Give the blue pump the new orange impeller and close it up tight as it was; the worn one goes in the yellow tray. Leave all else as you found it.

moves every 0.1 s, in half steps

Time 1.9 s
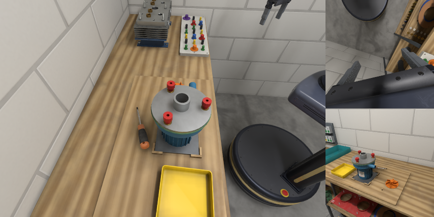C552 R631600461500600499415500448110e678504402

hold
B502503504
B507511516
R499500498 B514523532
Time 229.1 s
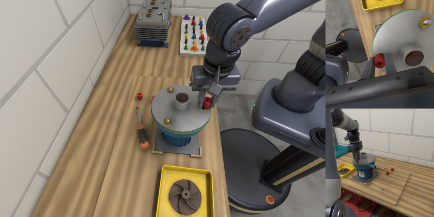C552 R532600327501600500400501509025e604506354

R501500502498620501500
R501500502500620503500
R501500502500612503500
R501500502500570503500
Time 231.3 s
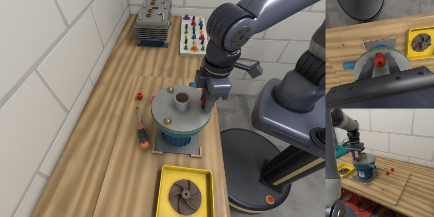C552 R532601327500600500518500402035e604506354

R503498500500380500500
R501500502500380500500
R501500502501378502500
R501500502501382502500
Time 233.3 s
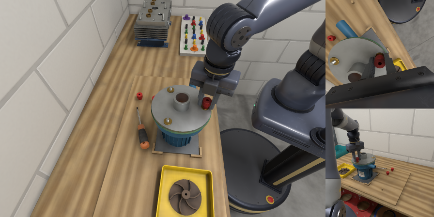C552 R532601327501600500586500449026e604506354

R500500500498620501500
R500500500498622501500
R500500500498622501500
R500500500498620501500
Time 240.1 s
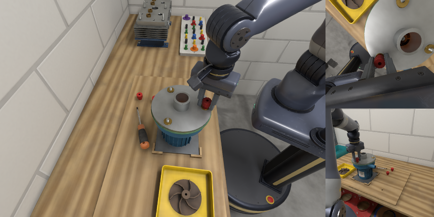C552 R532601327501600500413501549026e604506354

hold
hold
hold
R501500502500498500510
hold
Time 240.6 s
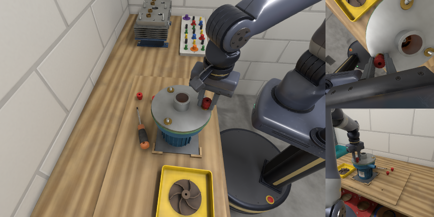C552 R532601327501600500410501543025e603506354

hold
R501498502
hold
R501482502
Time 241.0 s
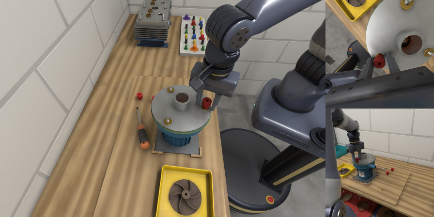C552 R532601327501600500409501542035e603506354

R501460502500500500503
R489448512500488500500
R471446527500472500500
R448462546500460500500
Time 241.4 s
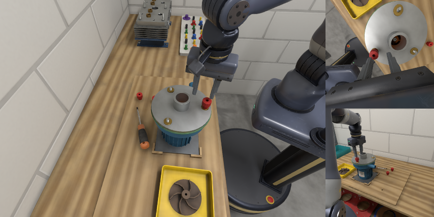C552 R527590330501600500404501529038e604506355

R429484559500456500500
R422498565500454500500
R417500569498450501500
R420500567500452500500
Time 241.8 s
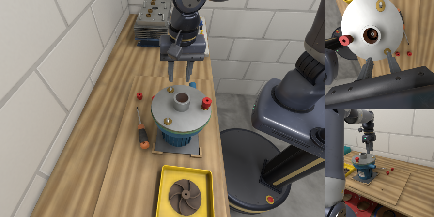C552 R510590344501600499400501494038e593511358

R420500567501452502500
R419500568501450502500
R420500567501450502500
R423508564501450502500
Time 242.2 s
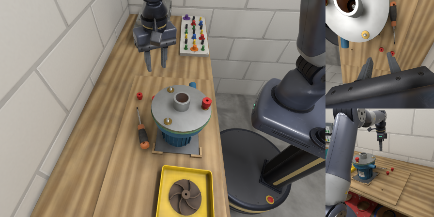C552 R494590357501600500407501463038e578520362

R422518565498444501500
R426536562498440501500
R436554554501436502500
R451572541501434502500
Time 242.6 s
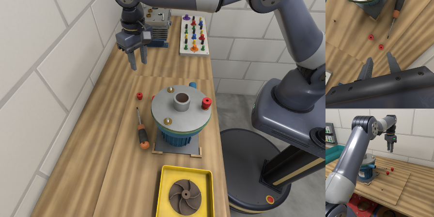C552 R477600371501600500436500423038e562535368

R465588530501436502500
R480598517501440502500
R492598506501446502500
R500598503498452501500
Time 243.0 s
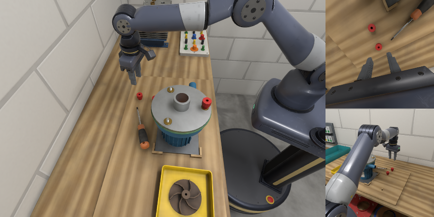C552 R473621374501600500475500403038e556545370

R501594502498456501500
R501576502501468502500
R502552499501482502500
R502526499
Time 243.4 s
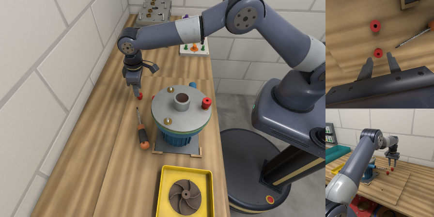C552 R472636374500600500495500400038e553550370

R503508500500498500500
hold
hold
R503498500
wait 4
R507516505
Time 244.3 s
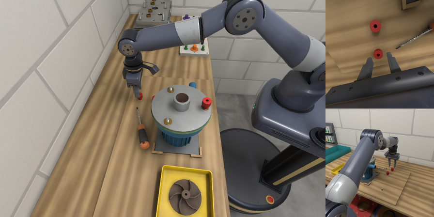C552 R472637374500600500495500400038e553551370

R508536506
R507544505
R504536502
R503520500
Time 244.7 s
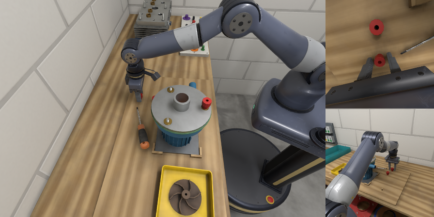C552 R473646375501600500495500400038e552554370

R503504500
hold
R503498500500500500462
hold
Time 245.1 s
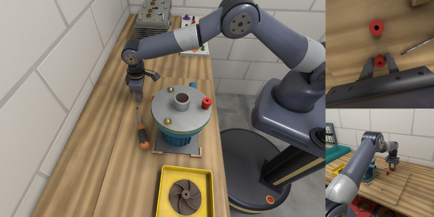C552 R473646375500600500495500400033e551554370

hold
hold
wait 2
R503474500
R503448500500496503500
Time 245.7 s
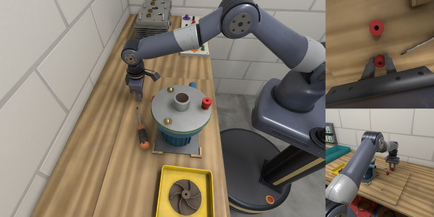C552 R473644375501600500495500400025e552553370

R503420500500472503500
R504404502500444500500
R501392502502426499500
R504392499502416499500
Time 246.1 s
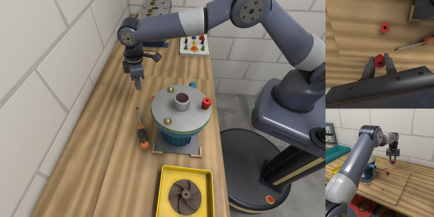C552 R473628375499600500523500403025e556545370

R506396495502412499500
R509400489500410500500
R515408477500408500500
R520422468500408500500
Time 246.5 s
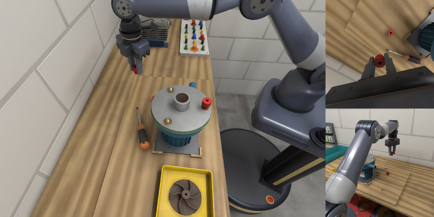C552 R475604372500600500583500444025e560539369

R525434455502406499500
R530446446500410500500
R537460432500408500500
R542472423500408500500
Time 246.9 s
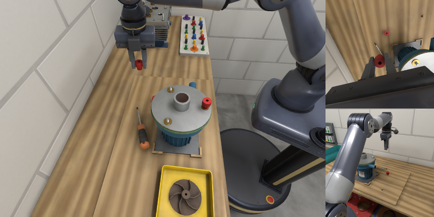C552 R481592360500600500600500509025e566532363

R546484412500410500500
R548492408500414500500
R549498406500414500500
R549498406500414500500
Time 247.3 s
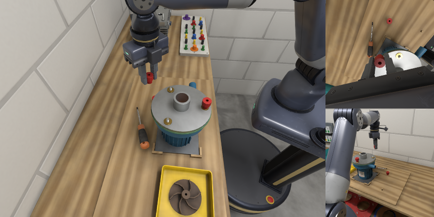C552 R490591341500600500573500569025e574524355

R548498405500414500500
R548498405500414500500
R545502413500418500500
R541506424500426500500
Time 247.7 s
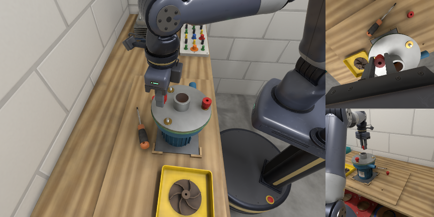C552 R500591320500600500517500599025e580521347

R527518451500444500500
R511526483498466501500
R503520497497482500500
hold
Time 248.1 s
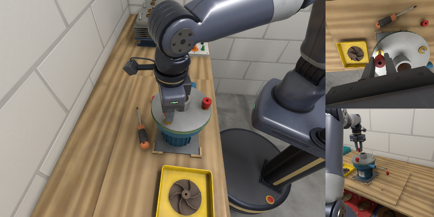C552 R503595314500600500488500599025e581520344

R501498502500500500500
hold
hold
R501502502
R500506500
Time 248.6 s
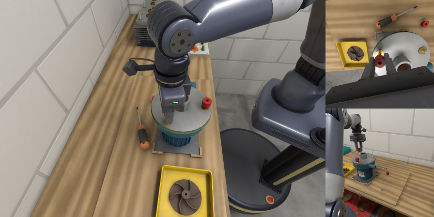C552 R503595313500600500487500599025e581521344

R500510500
R501510502
R501508502
R501508502
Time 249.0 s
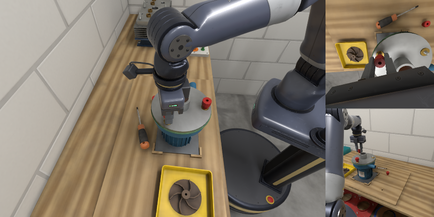C552 R503598313500600500487500599025e580521344

R503510500
R504508502500508500500
R503504503500550500500
R503500500500594500500
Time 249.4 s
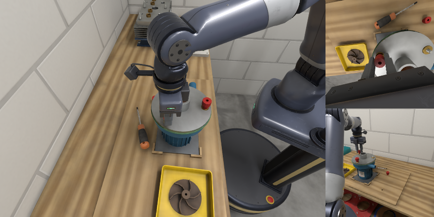C552 R503599314500600500503500600025e580521344

R503500500500614500500
R503500500498618501500
R503500500498620501500
R503500500498620501500
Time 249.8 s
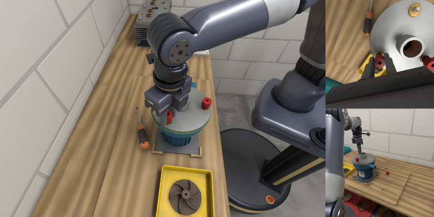C552 R503599314500600501577500563025e580521344

R503500500498622501500
R503500500498622501500
R503500500498620501500
R503500500497618503500
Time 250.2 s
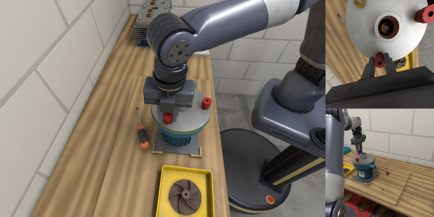C552 R503599314501600501598500478025e580522344

R503500500497618503500
R503500500498622501500
R503500500498620501500
R503500500498620501500
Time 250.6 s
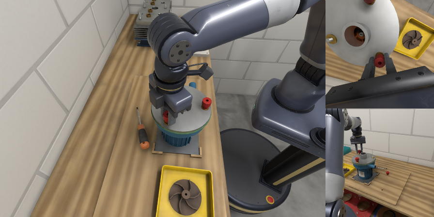C552 R503600314500600500545500411025e580521344

R503500500498620501500
R503500500498618501500
R503500500498622501500
R503500500498618501500
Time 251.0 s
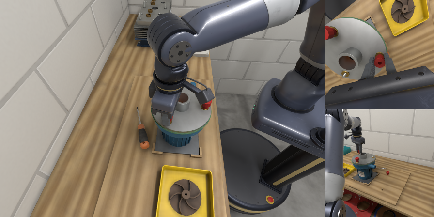C552 R503600313500600500458501409025e580521344

R501500502498618501500
R501500502498618501500
R501500502498622501500
R501500502500622503500
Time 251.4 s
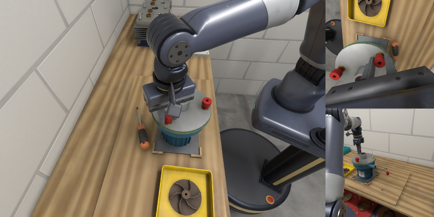C552 R503600313501600500403501474025e580522344

R501500502500620503500
R501500502500618503500
R501500502500622503500
R501500502500612503500
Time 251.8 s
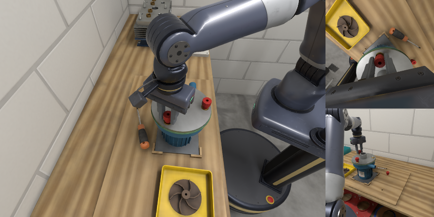C552 R503600313501600500420501560025e580522344

R501500502500570503500
R501500502500524503500
hold
hold
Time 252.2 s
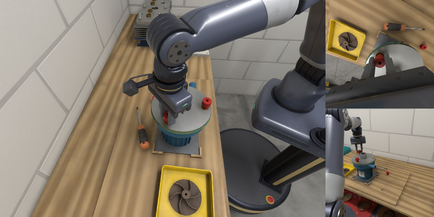C552 R503600313500600500442500582025e580522344

R503500500501450502510
R503500500501400502500
R501500502501380502500
R501498502501380502500
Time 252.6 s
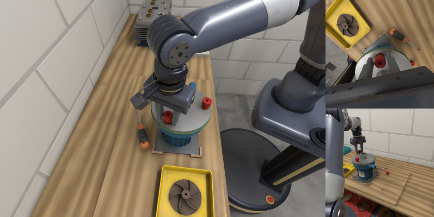C552 R503600313500600500407500536035e580522344

R501498502500380500500
R501498502500380500500
R501498502500378500500
R503498500500382500500
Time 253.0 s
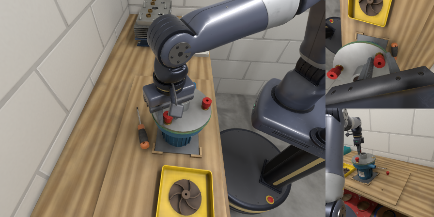C552 R503600313500600500408500460035e580522344

R501498502500380500500
R501498502501380502500
R501498502501380502500
R503498500502380499500
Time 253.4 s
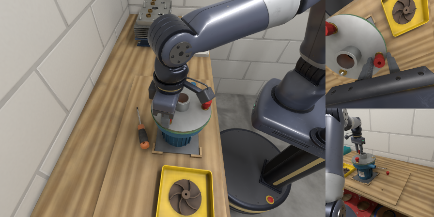C552 R503600313499600500485500401035e580521344

R501498502502380499500
R501500502500378500500
R504498502500380500500
R504498502501380502500
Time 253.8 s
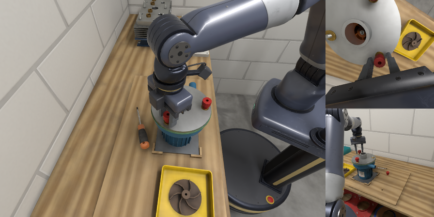C552 R503600313500600500568500427035e580521344

R503498500501378502500
R501498502502380499500
R501500502502380499500
R501500502501382502500
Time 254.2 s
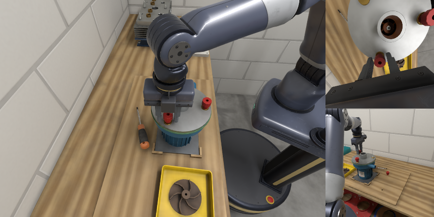C552 R503600313500600500600500507035e580522344

R503498500501378502500
R503498500500378500500
R501498502500378500500
R501498502500396500465
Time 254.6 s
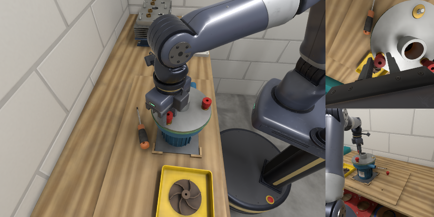C552 R503600313500600500556500583035e580521344

R501498502500480500500
R501500502500568500500
R503498500498612501500
R503498500498620501500
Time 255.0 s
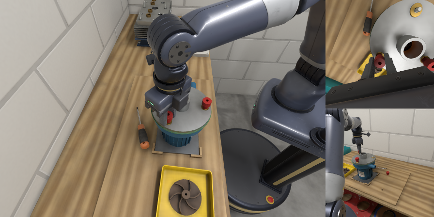C552 R503600314500600500576500565026e580521344

R502498499498620501500
R502498499498622501500
R502500499498622501500
R502500499498620501500
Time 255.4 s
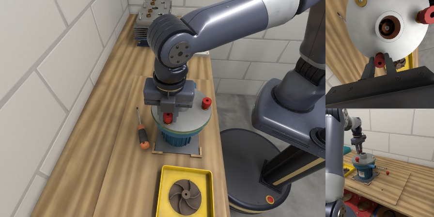C552 R503600314500600501600500491026e580522344

R502500499498618501500
R502500499498620501500
R500500500498622501500
R500500500497620503500
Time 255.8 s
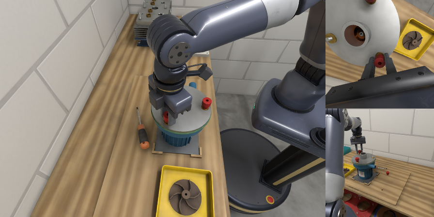C552 R503600314501600501546500411026e580522344

R500500500497620503500
R500500500498622501500
R500500500498618501500
R500500500498620501500
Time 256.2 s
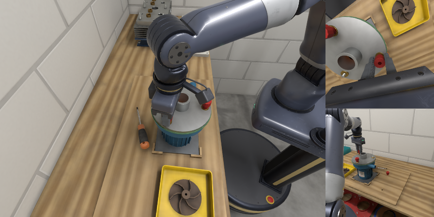C552 R503600313501600500460501408026e580522344

R500500500498620501500
R500500500500620503500
R500500500500620503500
R501500502500620503500
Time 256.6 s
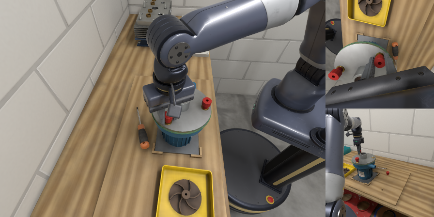C552 R503600313501600500404501473026e580522344

R501500502500624503500
R501500502500622503500
R501500502500622503500
R501500502500610503500
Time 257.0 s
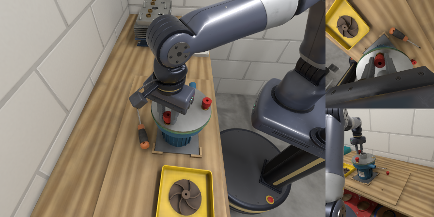C552 R503600313501600500420501560026e580522344

R501500502500570503500
R501500502500528503500
hold
hold
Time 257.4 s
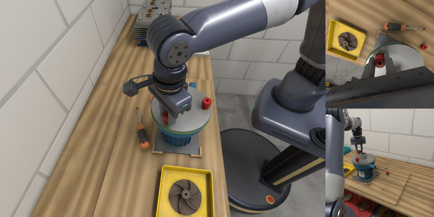C552 R503600313501600500443500582026e580522344

R503498500501448502510
R503498500501398502509
R501498502500378503500
R501498502500380503500
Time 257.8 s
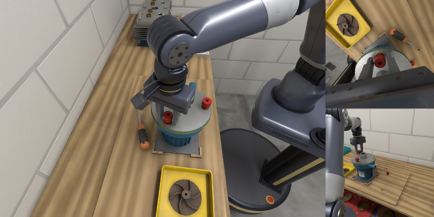C552 R503600313500600500407500536035e580521344

R501498502501382502500
R501498502503378500500
R501500502502378499500
R503500500500382500500
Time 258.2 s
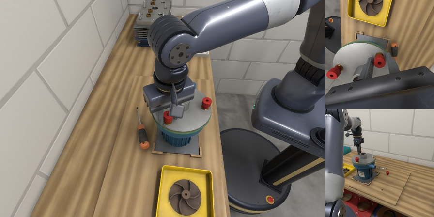C552 R503600313500600500414500450035e580522344

R501498502500380500500
R501496502500378500500
R501498502500380500500
R503500500501378502500
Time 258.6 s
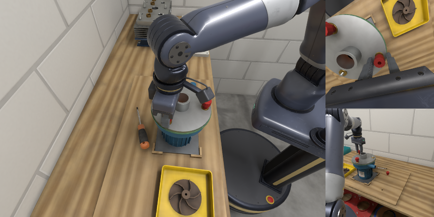C552 R503600313500600500485500401035e580521344

R503498500501378502500
R503498500503380500500
R501498502502382499500
R501500502502378499500
